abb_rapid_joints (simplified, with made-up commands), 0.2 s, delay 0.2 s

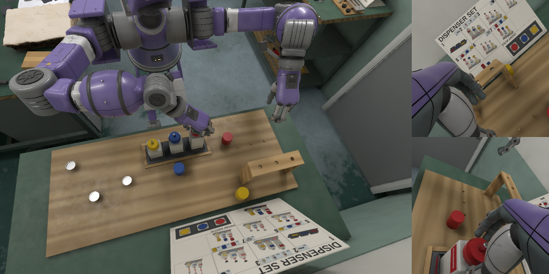R joints 135 26 -90 108 89 -57 24, 467 78 157, 0 1 -100, 46 89 0, 47, tips 14 16 124, 24 77 126, 7 77 125, -10 40 66. L joints 151 78 -91 111 91 -79 24, 492 322 240, 0 0 -100, -98 19 0, 50, tips 15 -14 124, 24 -79 125, 6 -79 125, -10 -40 66. Torso joints 346. Base. Camera 767 -14 766, -39 17 -90, 26 96 7
T_ROB_R: MoveAbsJ [135.4,26.1,-90.1,108.1,89.3,-56.8,23.5], v10, fine, tool0;
T_ROB_R: g_MoveTo 46.7;
T_ROB_R: Set_thumb [14.4,15.6,124.5];
T_ROB_R: Set_index [24.1,77.4,125.6];
T_ROB_R: Set_middle [6.7,77.4,125.0];
T_ROB_R: Set_ring [-10.0,40.0,66.3];
T_ROB_L: MoveAbsJ [151.1,77.6,-91.2,111.0,91.0,-78.8,24.1], v10, fine, tool0;
T_ROB_L: g_MoveTo 49.8;
T_ROB_L: Set_thumb [15.2,-14.2,124.5];
T_ROB_L: Set_index [23.9,-79.0,125.4];
T_ROB_L: Set_middle [6.3,-79.1,125.4];
T_ROB_L: Set_ring [-9.8,-40.4,65.6];
Set_torso [345.8];
Set_base [0.0,0.0,0.0];

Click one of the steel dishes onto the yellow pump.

T_ROB_R: MoveAbsJ [139.4,24.2,-93.4,112.2,79.3,-60.8,48.2], v100, fine, tool0;
T_ROB_R: g_MoveTo 20.7;
T_ROB_R: Set_thumb [14.9,21.1,123.7];
T_ROB_R: Set_index [23.2,70.0,124.9];
T_ROB_R: Set_middle [6.7,70.5,125.3];
T_ROB_R: Set_ring [-9.9,40.0,66.4];
T_ROB_L: g_MoveTo 50.0;
T_ROB_L: Set_thumb [15.9,-14.1,124.5];
T_ROB_L: Set_ring [-9.8,-40.4,65.7];
Set_base [0.0,0.1,0.0];
